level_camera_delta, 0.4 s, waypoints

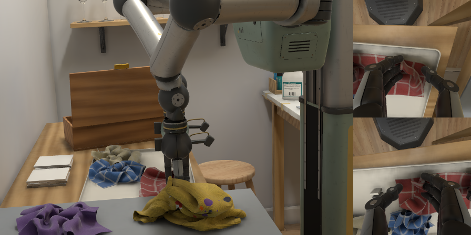R -24 481 1522, -1 100 -2, 5 -2 -100, 40, tips 0 -30 145, 23 27 147, 0 28 147, -23 27 147. L -17 481 1354, 1 100 2, 5 2 -100, 39, tips 0 29 145, 23 -27 147, 0 -28 146, -23 -28 147. Base. Camera 511, -1 22 98, 100 5 0

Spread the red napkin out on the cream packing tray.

R499499506500500500501t500499500i500501500m500500500r500501500 L500500495500500500501t500501500i500500500m500500500r500499500 B500500500
